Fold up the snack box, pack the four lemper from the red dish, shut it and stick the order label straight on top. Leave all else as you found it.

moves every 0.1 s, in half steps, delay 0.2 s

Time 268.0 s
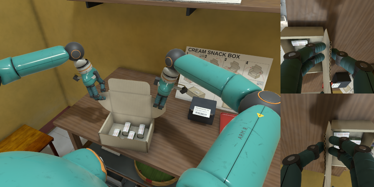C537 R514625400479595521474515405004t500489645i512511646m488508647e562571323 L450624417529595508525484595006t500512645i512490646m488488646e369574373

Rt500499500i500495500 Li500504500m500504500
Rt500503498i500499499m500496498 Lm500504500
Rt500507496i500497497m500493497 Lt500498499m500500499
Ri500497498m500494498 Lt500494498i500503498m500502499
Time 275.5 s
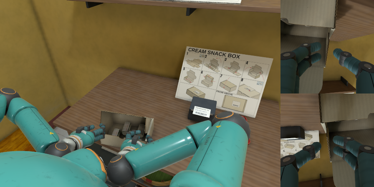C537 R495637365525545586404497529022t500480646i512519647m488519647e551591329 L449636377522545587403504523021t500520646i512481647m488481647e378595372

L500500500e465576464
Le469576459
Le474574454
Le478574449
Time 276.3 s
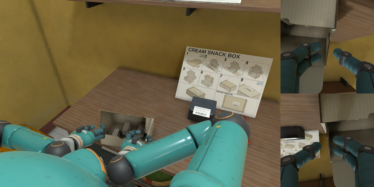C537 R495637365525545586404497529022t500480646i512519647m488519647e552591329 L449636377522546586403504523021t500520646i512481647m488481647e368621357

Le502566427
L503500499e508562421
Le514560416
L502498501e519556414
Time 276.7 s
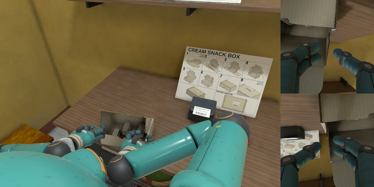C537 R495637365525545586404497529022t500480646i512519647m488519647e552591329 L449636377522546586403504523021t500520646i512481647m488481647e367636342

Le524552411
Le530546409
Le537540407
Le542534404
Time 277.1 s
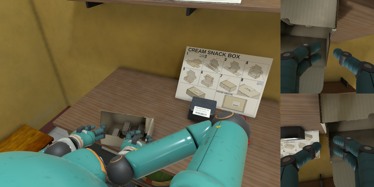C537 R495637365525545585404497529022t500480646i512519647m488519647e551591328 L449636377522546586403504523021t500520646i512481647m488481647e372648324

Le549526402
R498498499498498499500t500506500i500495500m500494500 L495498503499502497500t500506500i500494500m500493500e541516421
R493498496492492498500 L483498507494506498500t500515500i500485500m500485500e513506466
R485496493489486496500t500506500i500495500m500494500 L469500513488508498500t500522500i500478500m500478500
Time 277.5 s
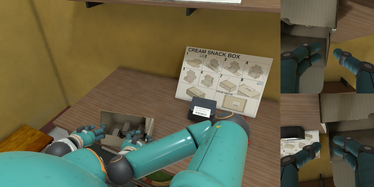C537 R495637365525545586404497529022t500480646i512519647m488519647e551591328 L449636377522546586403504523021t500520646i512481647m488481647e382655304

R480492492485480493500t500506500i500495500m500494500 L458500520480512498500t500526500i500474500m500474500e483496522
R478492489482476492500t500506500i500495500m500494500e507456504 L453496523475514499500t500527500i500473500m500473500e523500499
R472492489483474495500t500506500i500495500m500494500e495432515 L456496522477516499500t500520499i500480499m500479499e577504469
R466498489488476498500t500506500i500495500m500494500e456388539 L472502514484512499500i500488499m500488499e567502479
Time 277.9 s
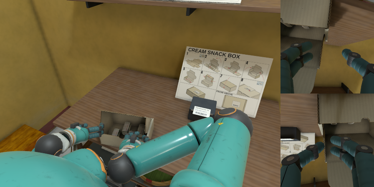C537 R492636364518551584402502520009t500487646i512513647m488512647e552587329 L443636380528553580404508528063t500541646i512460647m488461647e382656301

R480502492490486499500i500495500e417344552 L486502512490506499500e529500507
R506498500493496496500t500502499i500498499m500497499e398328537 L488498513494502500500
R510496501493498496500t500508496i500494497m500493496e398356518 L490498512494504500500
R503494499493496496500t500514493i500490495m500489494e402388505 L493498510494504500500
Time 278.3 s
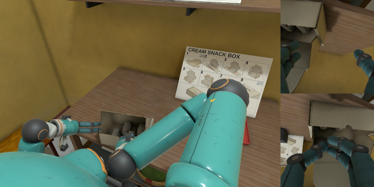C537 R487636362507558581400505504000t500493646i512508647m488506647e544565336 L437636383535562570407512535101t500560645i512441647m488441646e392656299

R501496496493496496500t500523486i500482491m500481490e404408497 L493498510494504500500
R499494497495494496500t500516491i500488495m500487494e413422490 L492496512494504500500
R496498499492494498500t500508496i500494498m500492497e423438486 L490498512492504500500
R496498499492494498500t500501500i500500501m500499500e432448483 L491498510492504500500
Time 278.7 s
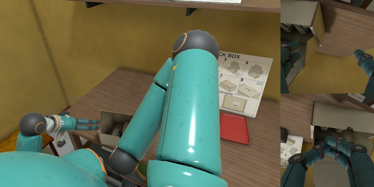C537 R487635362506561579400509500000t500498644i512504645m488503646e522539338 L435636386537566566408515537103t500561645i512440647m488440646e392656304

R497498497494494498500t500498501i500502501m500501500e438458483 L493500510492504500500
R495494496495494496500e443462480 L492496512494504500500
R493496496493492496500t500499500e444464478 L491498514492506500500
R485488495483480493500t500500499e438440458 L491492541478514497500e492476586
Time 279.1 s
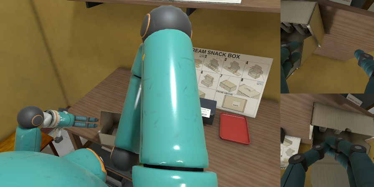C537 R486634361503564576401510495000t500497645i512505646m488504647e507528334 L433635388540569561410517539103t500561645i512440647m488440646e392654310

R476478490472466489500i500499499m500498499e486424443 L492480573463524497500e470448644
R471470491466458487500t500501499e544426438 L495470589455530496500e458420663
R473466494466456489500i500499500e551432436 L504462587453530496500e457402650
R473462494466456489500e513436433 L518460577455528496500e468392630
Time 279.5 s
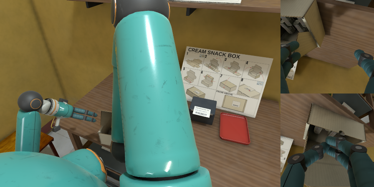C537 R483632359496573568403514479000t500496644i512505646m488504646e498516326 L431634396546577544415526545103t500561645i512440647m488440646e389649327

R471462493466456487500 L528464565457526497500e485392608
R472462495468458488500 L542474547465522498500e503408578
R474468496469462490500 L556488528471516497500e515428553
R475466499468462490500e474486475 L572496518478514497500e523438541
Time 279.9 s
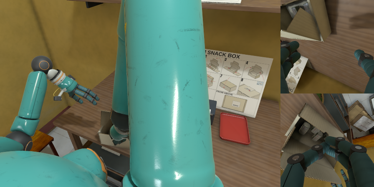C537 R476624358485588546417514446000t500496644i512505646m488504646e502503312 L435625412554584506426544551103t500561645i512440647m488440646e383626356

R477464505466458487500e486496491 L584500512480514498500e530436539
R479462512467456485500e505506510 L590504507480512498500e535436534
R478460518466456487500m500499500e526518531 L591508503484510497500e544440526
R480462523466458487500e536532547 L592514495488506498500e554460515
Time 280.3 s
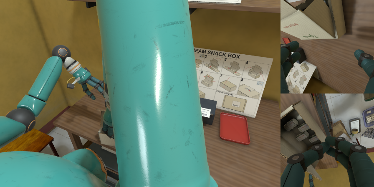C537 R471617357484597519438505421000t500496644i512505646m488504646e496499306 L449624416555582483433555550103t500561645i512440647m488440646e387611367

R485464529468460488500e533542556 L591522484494504498500
R492474533476468490500e526546556 L585530476498502499500
R496482539485480495500e521540546 L579528476
R501492532492490498500e518532535 L563534478
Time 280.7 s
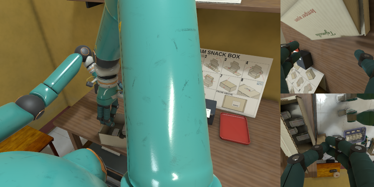C537 R467609361492599492466489407000t500496644i512505646m488504646e502505315 L469627415554579472436561548103t500561645i512440647m488440646e399602370

R503500518e516522522 L541546481
R501498509e510508507 L521542488e510516487
R499498502500500500500 L507538492
L499526491
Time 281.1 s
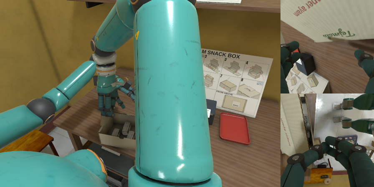C537 R467606368496599484474483405000t500496644i512505646m488504646e506512323 L482634411554579472436561548103t500561645i512440647m488440646e406606368

L494530486
L497510489
L498502493
L498502493
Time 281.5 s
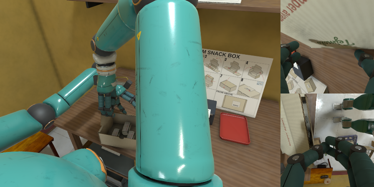C537 R467606368496599484475483405000t500496644i512505646m488504646e506513323 L483641408554579472436561548103t500561645i512440647m488440646e406609366

hold
hold
hold
R499508504497500501500 L500500500
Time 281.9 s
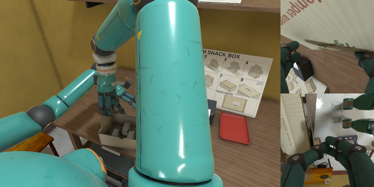C537 R467606368496599484474483405000t500496644i512505646m488504646e506512323 L482641407555579472437560548103t500561645i512440647m488440646e405610365

R500516506496500501500e513522519 Lt500500501
R500526506494502500500e518530524
R500532506495502503500
R499534502
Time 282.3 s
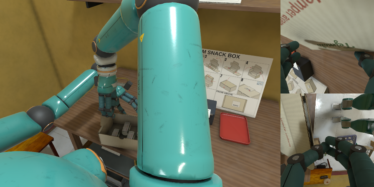C537 R467608369495598482474481405000t500496644i512505646m488504646e507515325 L482641407554579472437561548104t500561645i512440647m488440646e405610365

R499534496502500501500
R499532491505500497500
R497530491509500497500
R499532491511498497500 Lt500499499
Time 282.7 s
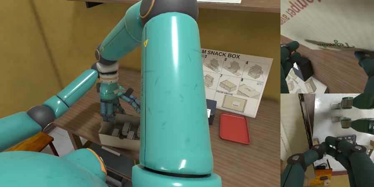C537 R467616369494598481474480406000t500496644i512505646m488504646e509519329 L482641407554579472437560548104t500562646i512440647m488440646e405610365

R500536494514500496500
R501540498516500495500
R500540500518500495500i500498499
R502542501518500495500 Lt500496501
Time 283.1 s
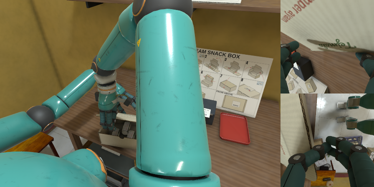C537 R466622366497599490473490404000t500499643i512506647m488505647e506518327 L482641407555579473437560549106t500563645i512440647m488440646e405610365

R501540503518500495500 Lt500495501
R504540508518500495500 Lt500494501
R502540513518500495500t500495502i500497499 Lt500493502
R503540516518500495500 Lt500492502
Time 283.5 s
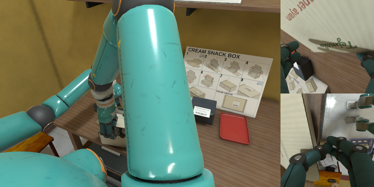C537 R466630364501600504473504404000t500501642i512507647m488506647e498515325 L482641408555579473437560550107t500565644i512440647m488440646e405610366

R503536516516500495500m500497499 Lt500492502
R505532516514500496500 Lt500492502
R505528518514500496500m500498499
R503522516511500497500 Lt500493501
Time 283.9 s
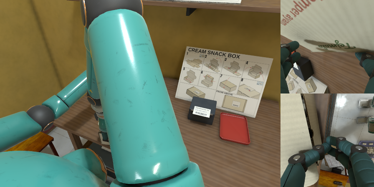C537 R467638367505599516474517405000t500499643i512506646m488505647e486516324 L482641408554579473437560549105t500562645i512440647m488440646e405610366

R503514511 Lt500494501
R502506507503500499500
hold
Rt500498500 Lt500496500
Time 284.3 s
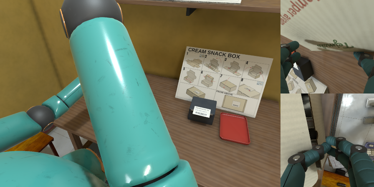C537 R467642369506597522474523406000t500498643i512506646m488505647e478519324 L482641407554579473437560549102t500560646i512440647m488440646e405610366

Lt500497500
hold
R501504504499498502500 L501500496499498502500
R502510507 L502502494503498505500t500498500
R503516509495496503500 L504506493505496510500
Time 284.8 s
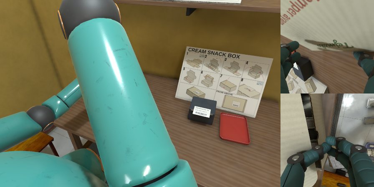C537 R467642369507597523474524406000t500498643i512505646m488505647e478519323 L482641407555579473437560549102t500559646i512440647m488440646e405610365

R505522510489494503500 L504508493508494513500
R504526508480496504500 L505510491510496516500t500498500
R501526503473498506500 L505512491511496518500t500499500
R501526498470498508500 L507514492512498521500
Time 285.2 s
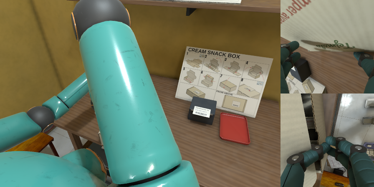C537 R468644371505598520476521405000t500497643i512505646m488504646e483522328 L483642407551583476433556549102t500560646i512440647m488440646e405611365

R500524494472498508500 L507514492514498521500
R498518493479500506500 L504512493511498518500t500500501
R499512496 L504512493507498513500
R498504499496500501500 L502510494503500509500t500501500i500502501
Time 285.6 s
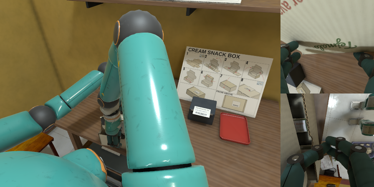C537 R468650370500600500477500403000t500497643i512505646m488504646e497531336 L484644406539591487425539553102t500559645i512439646m488440646e407610365

Li500503501
hold
R501498503 Li500504501
Lt500501500
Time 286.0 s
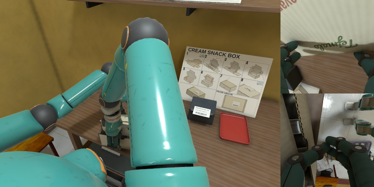C537 R468652369499600495477495403000t500497643i512505646m488504646e499534338 L484645406534593490423534554104t500560646i512438646m488440646e408609365

L501510496503498505500i500505502
L502512494506500508500
R499496497 L502516492507500511500
R499492489 L503518490508500515500i500506502
R504480474 L502520492510500516500i500507502
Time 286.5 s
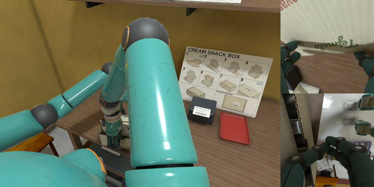C537 R468652368499600495477495403000t500497643i512505646m488504646e499534338 L484645405533594490423533554105t500561646i512438646m488440646e408609365

R514466462 L502520492510500516500
R533454456502500501500 L502516494508498513500i500508502
R550446459504500501500 L503508497507498511500
R567446475507500504500 L503506499506498508500
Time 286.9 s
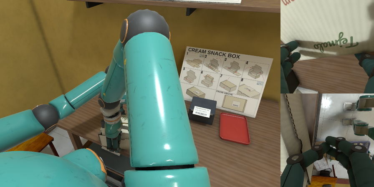C537 R469648363499600495477495403000t500496643i512505646m488504646e499529335 L485647404526596495421524556105t500562646i512439647m488440646e410609365

R580452491513500506500 L500508500506500506500
R588456507518500510500 L500508500505500506500t500498500
R589458515520500510500 L500508500505498506500i500506501
R588460519520500508500e600480447 L500508500505498506500
